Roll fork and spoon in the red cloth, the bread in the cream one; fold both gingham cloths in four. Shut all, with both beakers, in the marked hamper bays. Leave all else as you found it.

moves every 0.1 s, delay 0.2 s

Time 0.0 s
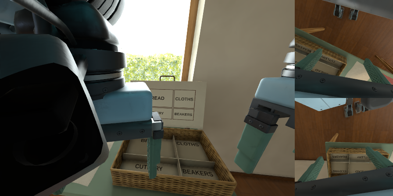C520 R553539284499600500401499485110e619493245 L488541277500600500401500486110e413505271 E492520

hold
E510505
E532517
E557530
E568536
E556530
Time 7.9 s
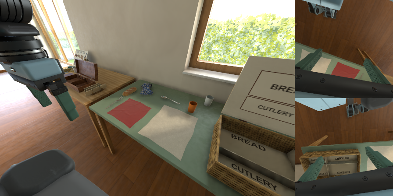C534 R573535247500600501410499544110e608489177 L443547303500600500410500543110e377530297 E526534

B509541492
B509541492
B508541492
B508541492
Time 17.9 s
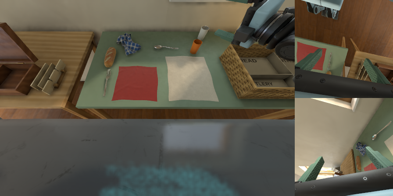C563 R560550354446519582539592504110e642557252 L419539275500600500400500500110e359522242 E500563

R477538500467509507500e482497534
R478535495469510504500e482493532
R481530492471510500500e483489530
R484526490474511498500e482488529
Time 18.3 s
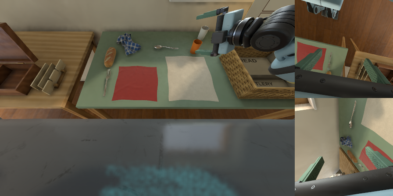C563 R551566356451548572524588458110e635558267 L419539275500600500400500500110e359522242 E500563

R487522487476511496500e482487526
R492519486479511494500e482486523
R495514487482511492500e483484521
R498511488485511491500e484485518
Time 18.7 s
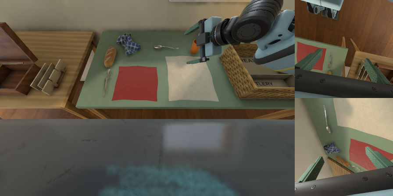C563 R544579351464577552515560422110e628553279 L419539275500600500400500500110e359522242 E500563

R500508488487510491500e486485515
R502505489490509491500e487486513
R503504490491508492500e488488511
R503501492493508493500e489488509
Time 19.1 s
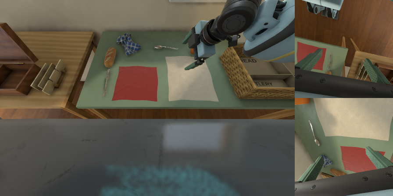C563 R543583346482591539508540409110e621547287 L419539275500600500400500500110e359522242 E500563

R504501493495507493500e491490507
R503500495497505494500e494493505
R502500496498503496500e495496504
R501500498498502498500e497495502
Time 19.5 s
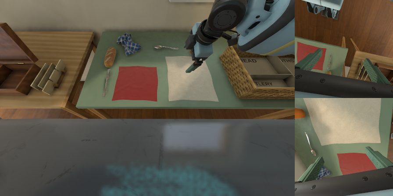C563 R545584343496595531502531405110e616542291 L419539275500600500400500500110e359522242 E500563

hold
R500499500
hold
hold
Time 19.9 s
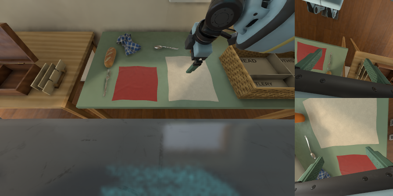C563 R545584342500596530500530404110e615540292 L419539275500600500400500500110e359522242 E500563

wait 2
L502501500499500499500
L505502500499500497500
L509502499498500495500
L512503499498501494500
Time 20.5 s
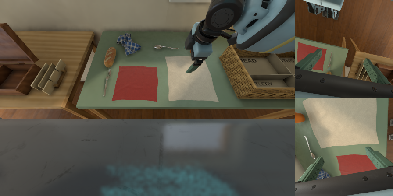C563 R545584342500596529500529404110e615540292 L419540275501600499400501500110e359522242 E500563

L515503499497501492500
L518503498496500491500
L520503497495500489500
L524503497494500487500
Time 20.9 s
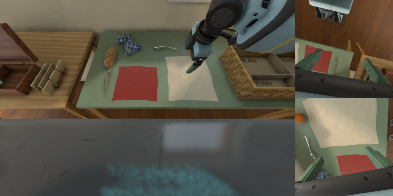C563 R545584342500596529500529404110e615540292 L425541274512599495401512500110e359523243 E500563

L527502496493499485500
L529499496492498484500
L530497496492497483500e500502500
L532495496491496482500e500502500
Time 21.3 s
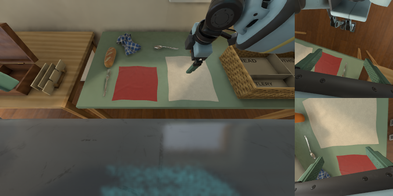C563 R545584342500596529500529404110e615540292 L434542273528595487404528498110e359524244 E500563

L533492497489495481500e500503502
L534488499488494479500e499505502
L533485502487492478500e500505502
L532482504485490478500e500505502
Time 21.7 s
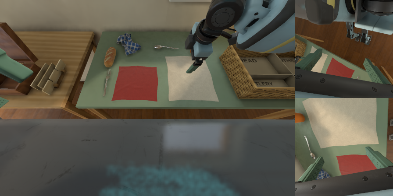C563 R545584342500596529500529404110e615540292 L450539271556579475417554485110e359525245 E500563

L531479508484488478500
L529477514483486478500
L526476520481485478500
L521476525480483479500
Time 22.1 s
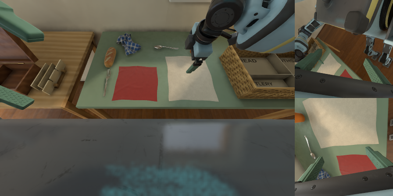C563 R545584342500596529500529404110e615540292 L463531274582550472442571459110e359527246 E500563

L517478532479481480500
L512481538478479481500e499504499
L507486544477478482500
L501492550475477483500
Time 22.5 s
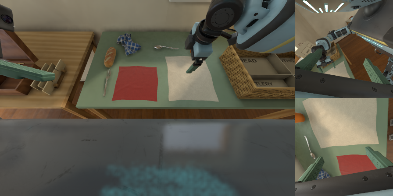C563 R545584342500596529500529404110e615540292 L472521286598516485478565427110e359530248 E500563

L496501554473475485500
L490510556472474487500e499507500
L485520555472474489500e499506500
L481529554472474492500e499505501
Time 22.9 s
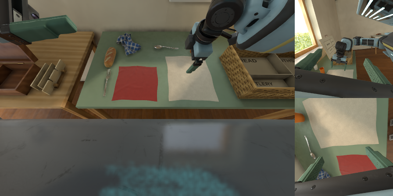C563 R545584342500596529500529404110e615540292 L473518304599494514515538409110e359532248 E500563

L479536550472474494500
L478539545472475496500
L479540537473477498500e502501508
L483538530475478500500e504501512
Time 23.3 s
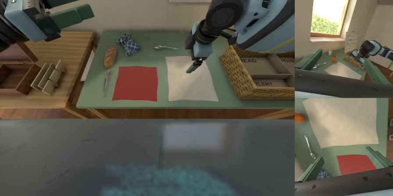C563 R545584342500596530500530404110e615540292 L464532330582499557556490418110e359535250 E500563

L487538523476480502500e505499515
L489535517477483504500e507498517
L491535510477485505500e508499519
L494535502477487506500e508499518
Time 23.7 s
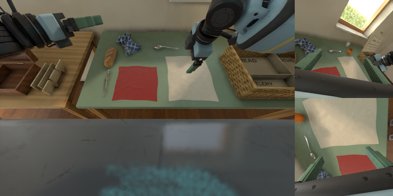C563 R545584342500596529500529404110e615540292 L457548342562524575577464448110e361535254 E500563

L495534496477488507500e510499518
L495533491477490508500e508499517
L496532485477492509500e509500517
L496530481478494509500e508501515
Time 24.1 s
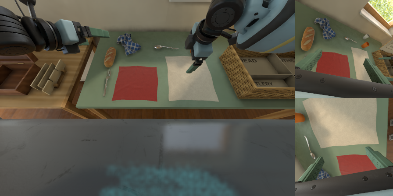C563 R545584342500596529500529404110e615540292 L455561343546551573587459473110e364535262 E500563

L496527477479496510500e509502515
L497523475480497510500e508501514
L497520473481498510500e509501514
L496516473482499509500e508503512
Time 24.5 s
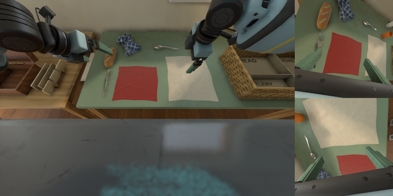C563 R545584342500596529500529404110e615540292 L453576334529580552595468496110e368535269 E500563

L496513473483500509500e507503511
L496510474484501509500e508501511
L496507475485502508500e508502510
L496505478487502507500e506502508
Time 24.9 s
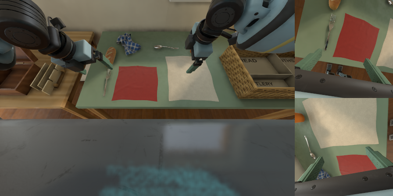C563 R545584342500596529500529404110e615540292 L451582322516594530598482504110e371536274 E500563

L496504480489502507500e506503508
L497502482490502506500e505502507
L497501484491502505500e505502506
L497500487493502504500
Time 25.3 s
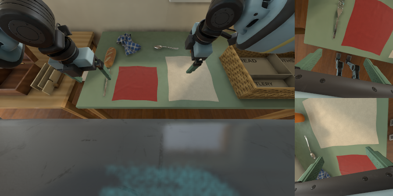C563 R545584342500596529500529404110e615540292 L449584312506599511600493503110e374537277 E500563

L497500490495502503500
L498500493496501503500
L499500496
L500500498499500500500
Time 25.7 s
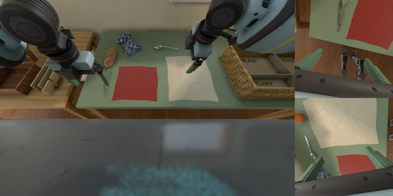C563 R545584342500596529500529404110e615540292 L448584307501600502600499501110e375537279 E500563

hold
hold
hold
E500488
E500464
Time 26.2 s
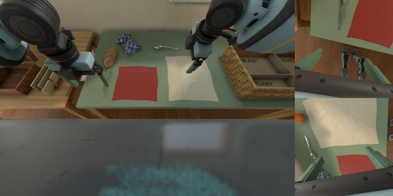C563 R545584342500596529500529404110e615540292 L448584307500600500600500501110e375537279 E500563

E500439
E500429
E500442
hold
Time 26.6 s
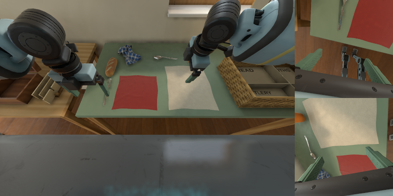C556 R545585340500596529500529404110e615542290 L448586305500600500600500501110e375539278 E500556

hold
hold
hold
hold
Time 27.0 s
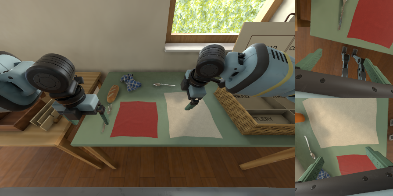C545 R545588339500596529500529404110e615545289 L448589303500600500600500501110e375542276 E500545

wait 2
B504502500
B516506500
B531511500
B544515501
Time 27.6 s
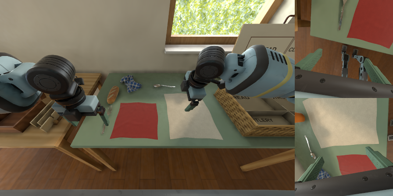C545 R545588339499595530500530405110e615545289 L448589304500600501600500501110e375542276 E500545

B551518501
B551518500
B546517500
B536513500
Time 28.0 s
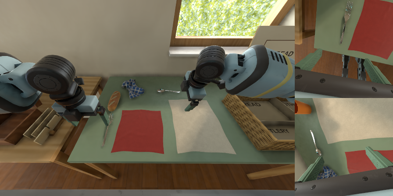C545 R545589338500596529500529404110e616545285 L448589303500600500600500501110e376542273 E500545

B523508501
hold
hold
hold
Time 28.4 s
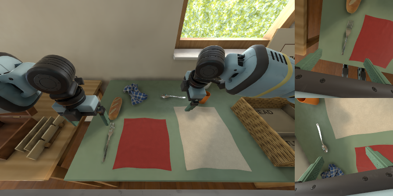C545 R545589338500596529500529404110e615545287 L448589303501600500600499501110e376542275 E500545

hold
hold
hold
hold
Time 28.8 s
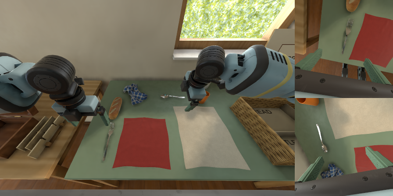C545 R545589339500596530500530404110e615545289 L448589303500600500600500501110e375542276 E500545

hold
hold
hold
R501504508499500500460 L500505500500500500460
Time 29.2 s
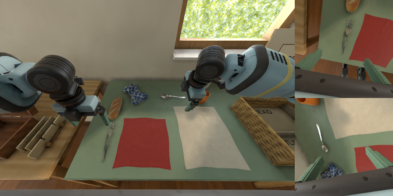C545 R545589339500596529500529404110e615545289 L448589303500600500600500501110e375542276 E500545

R501509517499500500460 L501511500500500500460
R501514527498500500460 L501518500500500500460
R502517533498500500460 L501521500500500500460
R502519536498500500462 L501523500500500500460
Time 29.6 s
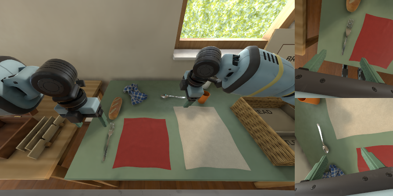C545 R545591343500596528500528404080e613546290 L448592304500600500600500501081e375543276 E500545

R502519535498500500500 L501523501
R502518535498500500500 L501523501
R503518535498500500500e478505512 L501523500
R502518536498500500500e474504513 L502523500
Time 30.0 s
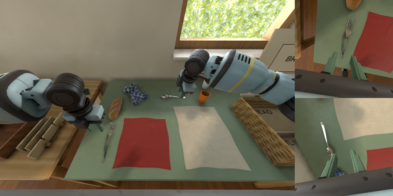C545 R546599359500597525500525403035e606550294 L448602304500600500600500501034e376548277 E500545

R502518536498500500500 L501523500
R502521533498500500500 L501522501500501500500
R501524529 L501522500
R500530526 L502523500e503507502
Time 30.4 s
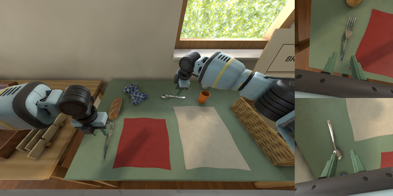C545 R547607374500598520500520402035e595552299 L449612304500600500600500501034e376552277 E500545

R500533521 L501522500
R500528516 L501518500
R500521512 L501514500
R500511507 L500507500
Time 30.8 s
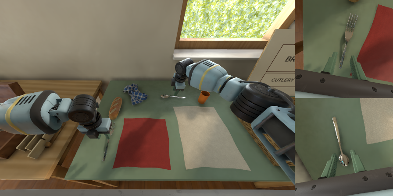C545 R547618383500598520500520402035e582558303 L450620304500600500600500500034e377556278 E500545

hold
hold
hold
R500500500500500500490 L500500500500500501490
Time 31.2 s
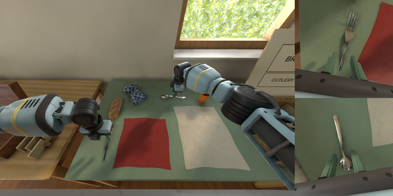C545 R547624386500598520500520402035e576561304 L450624304501600500600499500034e377558278 E500545

R500502501 L500502500
R501504501 L501504501500500500500
R501505501 L501506500
R501505501 L500506500
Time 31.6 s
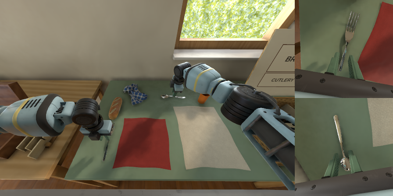C545 R547625386500598520500520402025e576562304 L450625304500600500600500500024e378558278 E500545

R500506501 L500506500
R500506501 L500506500
R501506501499501500500 L500506500
R502505501 L500506500
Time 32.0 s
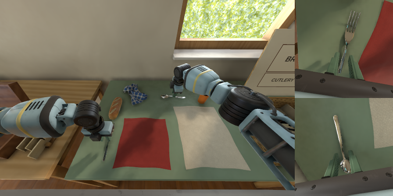C545 R548627387500598520501520402025e574563304 L450627304500600500600500500024e378560278 E500545

R501505500500500500500 L501506500
R501505501 L501505500
R501506501 L501505500
R500506501 L500506500
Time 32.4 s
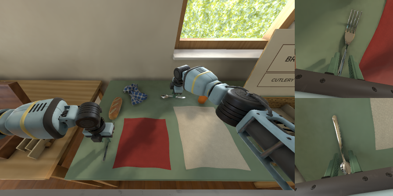C545 R548630387500598520500520402025e572564304 L450630304500600500600500500024e378561279 E500545

R501505501 L500506499
R502505501 L500506499
R501505501 L500506500
R500506501 L500505501
